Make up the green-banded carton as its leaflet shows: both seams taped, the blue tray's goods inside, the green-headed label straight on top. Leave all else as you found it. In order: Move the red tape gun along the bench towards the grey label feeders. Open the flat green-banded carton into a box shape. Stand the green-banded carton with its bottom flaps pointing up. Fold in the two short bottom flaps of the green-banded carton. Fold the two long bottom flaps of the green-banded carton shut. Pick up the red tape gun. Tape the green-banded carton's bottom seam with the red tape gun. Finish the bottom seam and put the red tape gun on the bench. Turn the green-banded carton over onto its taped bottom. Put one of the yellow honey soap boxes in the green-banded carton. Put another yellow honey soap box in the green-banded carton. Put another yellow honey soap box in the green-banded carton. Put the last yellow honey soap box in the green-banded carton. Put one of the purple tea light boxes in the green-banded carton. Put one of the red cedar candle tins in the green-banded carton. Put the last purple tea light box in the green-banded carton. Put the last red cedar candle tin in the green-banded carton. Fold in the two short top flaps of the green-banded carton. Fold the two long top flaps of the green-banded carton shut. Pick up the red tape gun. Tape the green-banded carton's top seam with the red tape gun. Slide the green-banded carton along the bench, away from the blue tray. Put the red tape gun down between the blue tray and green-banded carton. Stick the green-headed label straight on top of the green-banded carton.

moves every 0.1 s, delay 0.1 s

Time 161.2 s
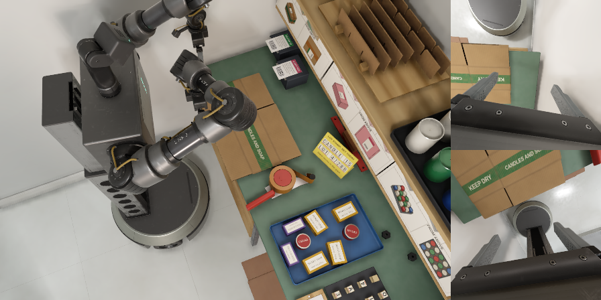C567 R471813429500600500517500401110e501727379 L465831513500600500483500599110e476713475

hold
B500500498
B500500493
B500500485
B500500477
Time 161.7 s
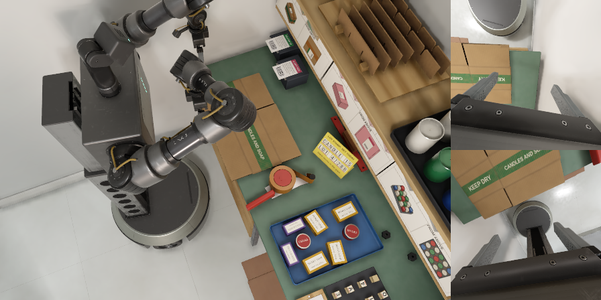C567 R471813428500600500515500401110e501727377 L467831512500600500485500599110e477713474

B500500470
B500500463
R500500499 L501500499 B500500455
B500500449
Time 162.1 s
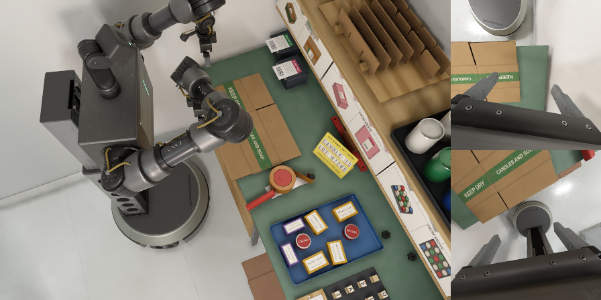C567 R472813420500600500505500400110e497727366 L477831504500600500495500600110e483713465

B500500443
B500500437
B500500431
L500499499 B500500428
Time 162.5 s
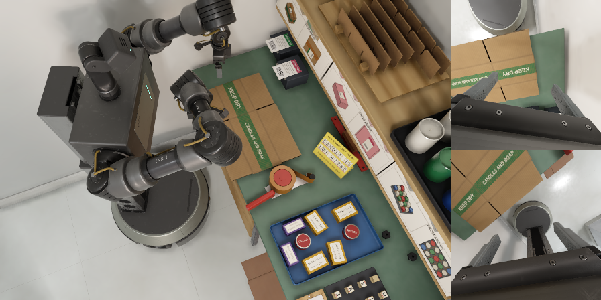C567 R473813406500600500488500401110e488727349 L493831488500600500512500599110e491713448

B500500423
B500500418
B500500417
R499500499 B500500413
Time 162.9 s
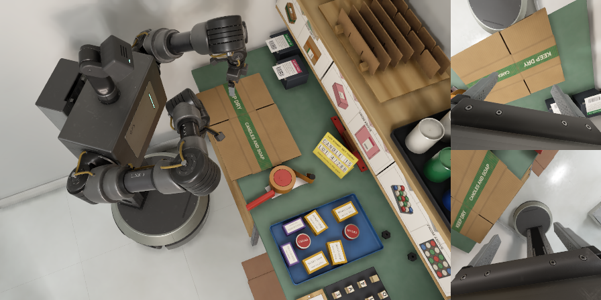C567 R470813388500600500466500406110e471727329 L508831463500600500534500594110e497713425

B500500411
B500500410
B500500410
B500500411
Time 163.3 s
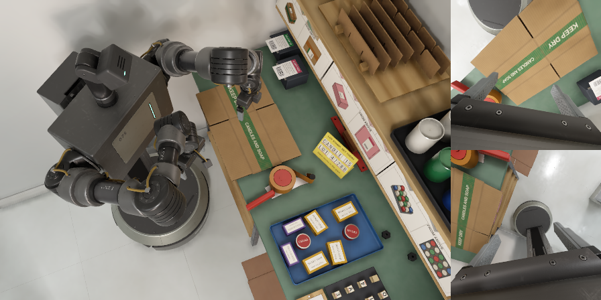C567 R461813368500600500440500420110e449727312 L518831429500600500559500580110e498713399

L500500500 B500500410
B500500414
B500500416
B500500417
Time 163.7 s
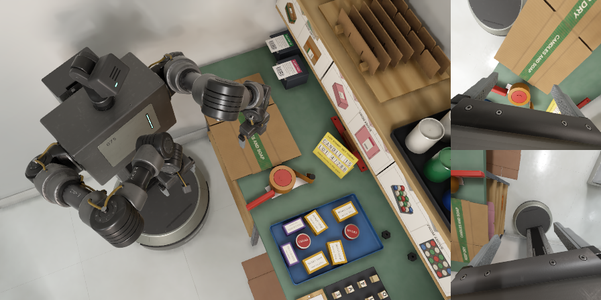C567 R448813352500600500423500437110e423727302 L519831398500600500577500563110e492713373

B500500422
B500500426
B500500431
L500500501 B500500435
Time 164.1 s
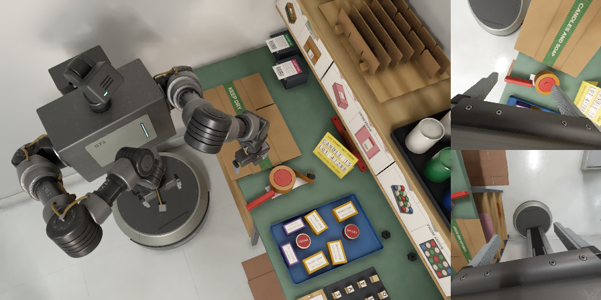C567 R437813343500600500412500452110e399727298 L514831375500600500588500548110e482713353

B500500441
L500500501 B500500446
B500500454
L500500501 B500500462
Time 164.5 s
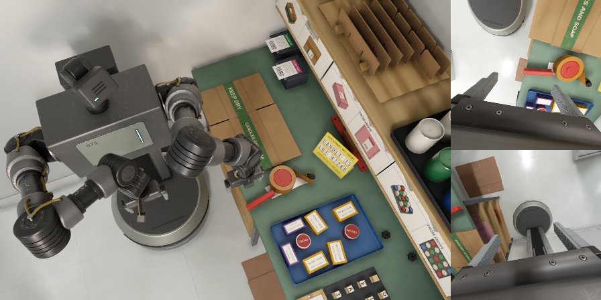C567 R426813338500600500406500466110e382727299 L507831357500600500594500534110e472713340

R501499501 B500500468
B500500475
R501500500 L500500501 B500500483
R501500500 L501500502 B500500491
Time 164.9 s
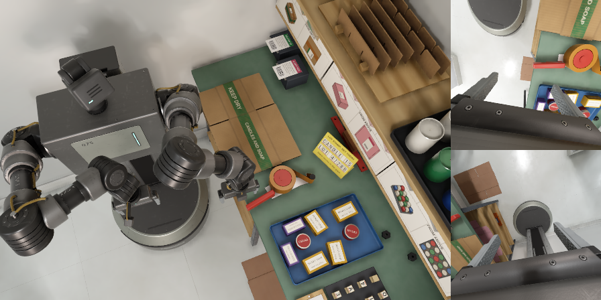C567 R421812335500600500404500473110e373727300 L503831349500600500596500527110e467713335

B502500497
L501500501 B508500502
B518500506
B528500509
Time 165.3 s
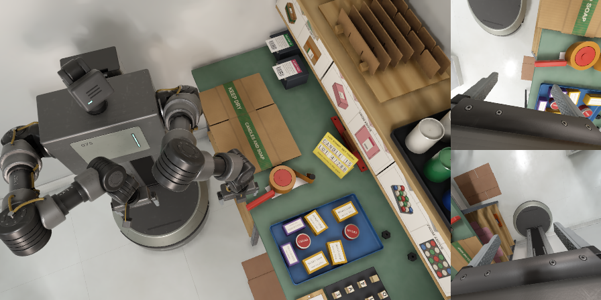C567 R422812332500600500404500473110e374727297 L505831346500600500596500527110e468713331

B537500511
B546500513
B553501515
B559501517
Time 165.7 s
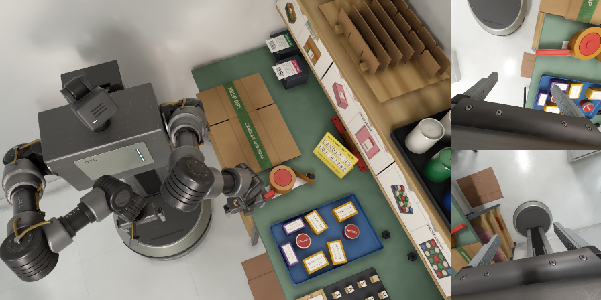C567 R429812317500600500405500470110e383727280 L511831333500600500595500530110e475713317

B565501518
B568501518
B572501520
B573501520
